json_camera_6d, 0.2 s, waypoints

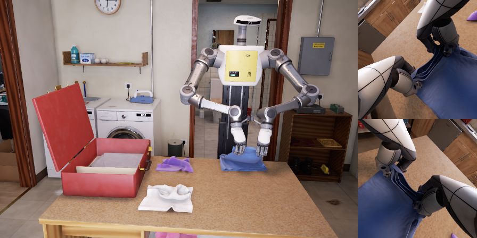R 349 190 1634, -4 83 56, 16 56 -82, 0, tips 18 48 132, 27 62 137, 7 61 136, -11 53 131. L 470 197 1627, 7 83 55, 32 -54 77, 0, tips 19 -50 131, 25 -65 137, 5 -61 137, -11 -54 131. Base. Camera 729, 1 -96 -27
{"right": {"position": [0.349, 0.190, 1.634], "rotation": [0.986, -0.060, 0.154, 0.161, 0.556, -0.815], "gripper": 0.000, "thumb": [0.018, 0.048, 0.132], "index": [0.027, 0.062, 0.137], "middle": [0.007, 0.061, 0.136], "ring": [-0.011, 0.053, 0.131]}, "left": {"position": [0.470, 0.197, 1.627], "rotation": [-0.943, -0.123, 0.308, 0.323, -0.544, 0.774], "gripper": 0.000, "thumb": [0.019, -0.050, 0.131], "index": [0.025, -0.065, 0.137], "middle": [0.005, -0.061, 0.137], "ring": [-0.011, -0.054, 0.131]}, "base": [0.000, 0.000, 0.000]}

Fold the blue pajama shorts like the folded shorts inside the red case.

{"right": {"position": [0.346, 0.206, 1.626], "rotation": [0.988, -0.024, 0.155, 0.139, 0.591, -0.794], "gripper": 0.000, "thumb": [0.022, 0.082, 0.112], "index": [0.020, 0.034, 0.123], "middle": [0.006, 0.046, 0.128], "ring": [-0.011, 0.053, 0.131]}, "left": {"position": [0.469, 0.212, 1.618], "rotation": [-0.947, -0.090, 0.309, 0.302, -0.578, 0.758], "gripper": 0.000, "thumb": [0.023, -0.081, 0.113], "index": [0.021, -0.035, 0.123], "middle": [0.005, -0.046, 0.129], "ring": [-0.011, -0.054, 0.131]}, "base": [0.000, 0.000, 0.000]}
